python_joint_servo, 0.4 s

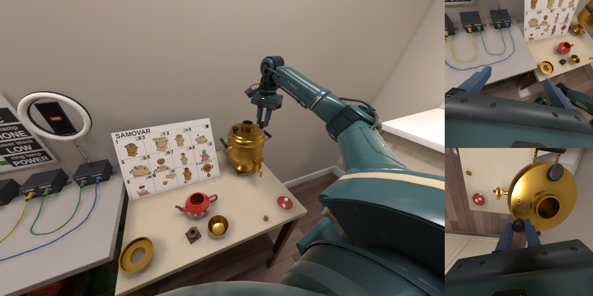R joints 86 63 -64 69 -100 110 -94, 489 -501 293, 0 0 -100, 99 13 0, 25. L joints -6 63 39 123 -83 86 -17, 389 353 316, 53 -48 -70, -67 -74 0, 110. Torso joints 326. Base. Camera 103 -48 570, 68 -44 -58, -55 -84 0
right.servo_j([1.507, 1.104, -1.121, 1.202, -1.747, 1.927, -1.646])
right.gripper.move(0.025)
left.servo_j([-0.104, 1.099, 0.673, 2.154, -1.445, 1.508, -0.302])
left.gripper.move(0.110)
torso.move(0.326)
base.move(0.000, 0.000, 0.000)

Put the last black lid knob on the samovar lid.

right.servo_j([1.549, 1.040, -1.146, 1.049, -1.793, 1.907, -2.089])
right.gripper.move(0.017)
left.servo_j([-0.104, 1.099, 0.674, 2.155, -1.445, 1.509, -0.302])
